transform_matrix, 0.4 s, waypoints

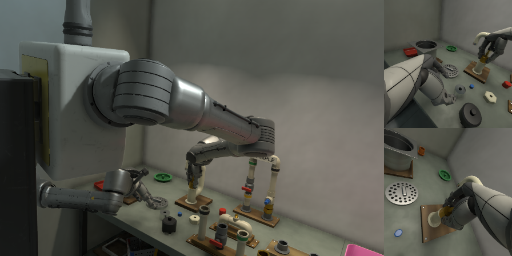R 613 154 105, 1 -1 -100, 38 92 -1, 21, tips 15 32 134, 27 69 136, 6 68 134, -11 44 67. L 388 137 90, 63 -23 -74, -34 -94 0, 33, tips 13 -17 134, 16 -84 135, 6 -47 80, -11 -44 71. Base. Camera -203 -706 633, 65 72 -23, 75 -65 9
right matrix: -0.923 0.385 0.005 0.613 0.385 0.923 -0.010 0.154 -0.008 -0.007 -1.000 0.105; gripper: 0.021; thumb: 0.015 0.032 0.134; index: 0.027 0.069 0.136; middle: 0.006 0.068 0.134; ring: -0.011 0.044 0.067
left matrix: 0.696 -0.338 0.633 0.388 -0.248 -0.941 -0.229 0.137 0.673 0.002 -0.739 0.090; gripper: 0.033; thumb: 0.013 -0.017 0.134; index: 0.016 -0.084 0.135; middle: 0.006 -0.047 0.080; ring: -0.011 -0.044 0.071
base: 0.000 0.000 0.000

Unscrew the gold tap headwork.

right matrix: -0.998 -0.055 0.002 0.613 -0.055 0.998 -0.007 0.156 -0.001 -0.007 -1.000 0.106; gripper: 0.006; thumb: 0.020 0.074 0.114; index: 0.021 0.042 0.125; middle: 0.006 0.050 0.126; ring: -0.011 0.045 0.062
left matrix: 0.696 -0.338 0.633 0.388 -0.248 -0.941 -0.230 0.137 0.674 0.003 -0.739 0.090; thumb: 0.013 -0.016 0.134; middle: 0.006 -0.047 0.079; ring: -0.011 -0.043 0.070
